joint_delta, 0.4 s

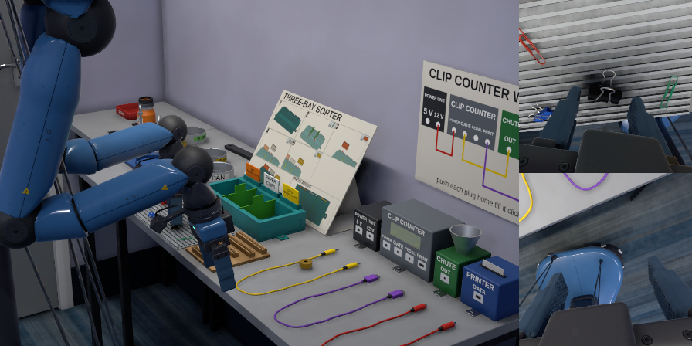R joints 6 -27 137 1 -98 -6, 303 -236 139, 21 0 -98, 0 -100 0, 94. L joints 13 -12 109 0 -97 -21, 350 280 41, 0 0 -100, -12 -99 0, 56. Torso joints 761. Base. Camera -109 -1547 851, 33 88 -35, 94 -35 0

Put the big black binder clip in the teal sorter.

L500498471500532501500 B500500500
